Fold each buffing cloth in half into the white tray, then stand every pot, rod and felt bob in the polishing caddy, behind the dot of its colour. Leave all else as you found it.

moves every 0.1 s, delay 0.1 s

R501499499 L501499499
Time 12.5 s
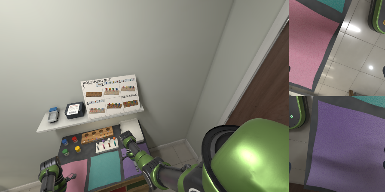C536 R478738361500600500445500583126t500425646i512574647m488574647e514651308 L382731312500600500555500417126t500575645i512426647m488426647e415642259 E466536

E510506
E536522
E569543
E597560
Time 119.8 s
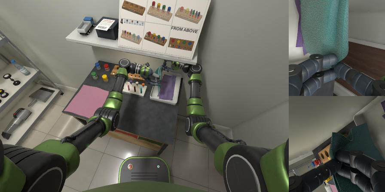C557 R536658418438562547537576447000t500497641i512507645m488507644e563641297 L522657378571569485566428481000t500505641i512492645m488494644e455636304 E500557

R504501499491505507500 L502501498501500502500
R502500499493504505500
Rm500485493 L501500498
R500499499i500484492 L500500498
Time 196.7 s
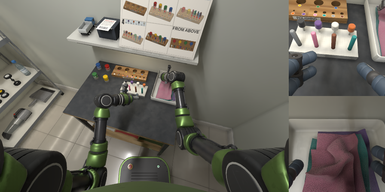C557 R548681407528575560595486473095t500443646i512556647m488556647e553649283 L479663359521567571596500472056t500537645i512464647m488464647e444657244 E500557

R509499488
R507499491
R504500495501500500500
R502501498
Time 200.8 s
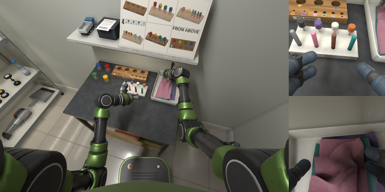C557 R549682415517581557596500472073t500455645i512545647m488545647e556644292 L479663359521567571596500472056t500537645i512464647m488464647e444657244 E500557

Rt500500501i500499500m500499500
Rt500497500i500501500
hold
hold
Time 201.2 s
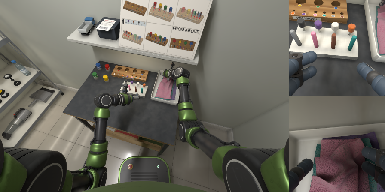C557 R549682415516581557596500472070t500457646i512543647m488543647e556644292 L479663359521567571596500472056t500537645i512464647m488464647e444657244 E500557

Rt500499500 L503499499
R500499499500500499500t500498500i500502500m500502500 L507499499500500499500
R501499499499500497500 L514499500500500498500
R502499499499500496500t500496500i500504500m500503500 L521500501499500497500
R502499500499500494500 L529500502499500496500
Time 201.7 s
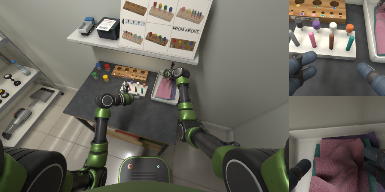C557 R549682415518581556596498472074t500454645i512545647m488545647e555644293 L482663359522567571596499472056t500537645i512464647m488464647e444657245 E500557

R503499499498500493500t500496500i500504500m500504500 L535501503498500495500
R503499499498500492500 L539501505498500494500
R503499499498500492500t500497500i500504500m500504500 L540501506498500493500
R503499499499500492500 L540502507498500493500
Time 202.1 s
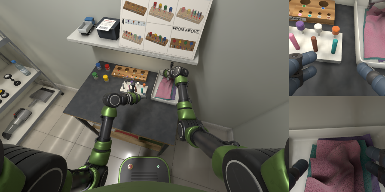C557 R550682415524580555596489473082t500450645i512549647m488549647e554644294 L494663361525567570596492473056t500537645i512464647m488464647e445657249 E500557

R503499499499500493500t500496500i500504500m500504500 L539502508498501493500
R502500499499500493500t500497500 L539503509498501494500
R502500499498500494500 L538503510498501494500
R502500499498500495500 L537504510498500494500
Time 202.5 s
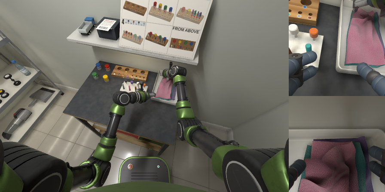C557 R552682415531578554594481473089t500446646i512553647m488553647e553643294 L508665364531567568595484472056t500537645i512464647m488464647e448657254 E500557

R502499499499500495500 L537504511498500494500
R501498499500500496500 L538506514497501493500
R501498499500500496500 L540509516497503493500
R501499499 L540512518497504492500
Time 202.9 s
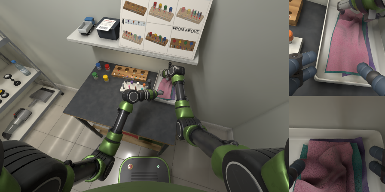C557 R552682415536577552593475473090t500446646i512553647m488553647e553643295 L521666369536567565593477473056t500537645i512464647m488464647e452655262 E500557

R501499499499500498500 L538515519497505493500
L534517519497504494500
R500500499500500499500 L528519517498504495500
R500504499 L519523515
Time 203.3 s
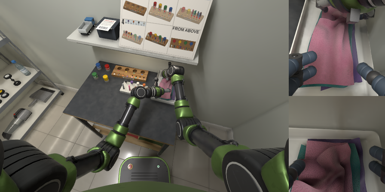C557 R553682415537577552593473473090t500446646i512553647m488553647e552643295 L534672375544566561590468469056t500537645i512464647m488464647e457653271 E500557

R500508499 L511526511
R499510499 L505526508500501499500
R499511499 L502525505
R499509499 L500520503
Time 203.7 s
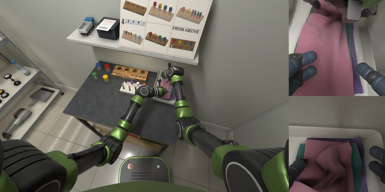C557 R553685415538577552592473473090t500446646i512553647m488553647e552643295 L538681379547565559588466467056t500537645i512464647m488464647e459651274 E500557

R500505499 L499514501
L499507500
hold
hold
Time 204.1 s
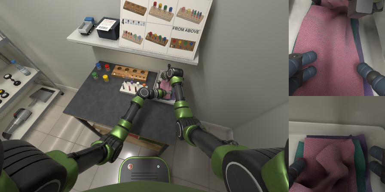C557 R553687415538577552592473473090t500446646i512553647m488553647e552643294 L538686380547565559588466467056t500537645i512464647m488464647e459651275 E500557

hold
R499500499 L500500499
L500501499
R499500499 L500502499
R500500499 L500502499
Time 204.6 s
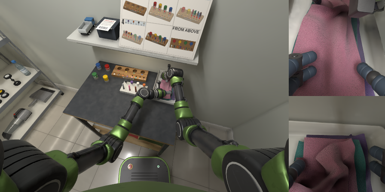C557 R553687415537577552592473473090t500446646i512553647m488553647e552643294 L538686380547565559588466467056t500537645i512464647m488464647e459651275 E500557

hold
R500500499
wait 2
L500502499
hold
R500500500t500499500
R500500501 L500502499m500498501
R501500503
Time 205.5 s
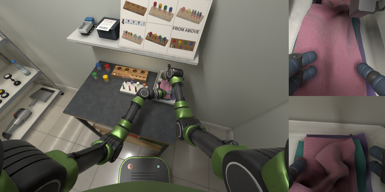C557 R553688415537577552593473473090t500446646i512553647m488553647e552643295 L538687381547565560588466467055t500537645i512464647m488465646e459651275 E500557

R502499504
R502499505
R502500505 Lm500497501
R502500505
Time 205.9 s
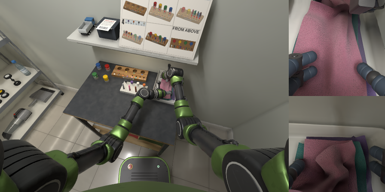C557 R553688417537577552593473473091t500445646i512553647m488553647e553642297 L538687381547565560588466467055t500537645i512464647m488465646e459651275 E500557

R502500505
R502500504
R502500503 Lm500496500
hold
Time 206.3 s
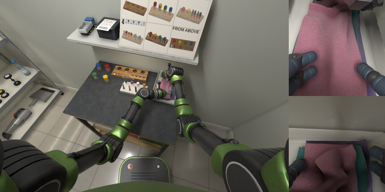C557 R554688418537577552593473474091t500445645i512553647m488553647e553641298 L538687381547565560588466467055t500537645i512464647m488465647e459651275 E500557

Rt500501500
Lm500496501
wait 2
R500499500 Lm500496501
R500499501
R501499503 Lm500495501
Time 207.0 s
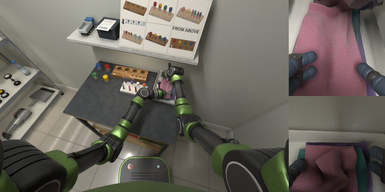C557 R554688419537577552593473473090t500446645i512553647m488553647e553641298 L539687381547565560588466467055t500537645i512464647m488465646e459651275 E500557

R502500504
R502500505
R502500505
R502499505
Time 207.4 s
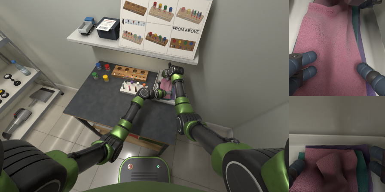C557 R555688420537577552593473473090t500446645i512553647m488553647e553639300 L539687381547565560588466467055t500537645i512464647m488464647e459651275 E500557

R502499505
R501499504
hold
R500500501
